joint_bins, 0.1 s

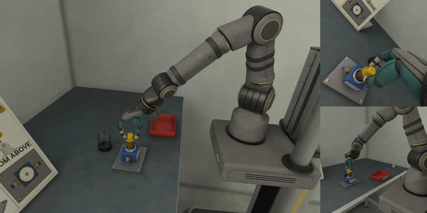R joints -55 16 -37 119 -21 17 47, 488 125 954, -2 2 -100, 99 -12 -2, 26, tips 13 20 104, 18 59 105, 3 59 105. Torso joints 559. Base. Camera 362 700 1371, 5 -89 -46, -100 -8 5

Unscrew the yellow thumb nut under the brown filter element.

124 141 126 114 135 155 159 83 128 128 128 128 128 128 128 128 128 128 128 128 128
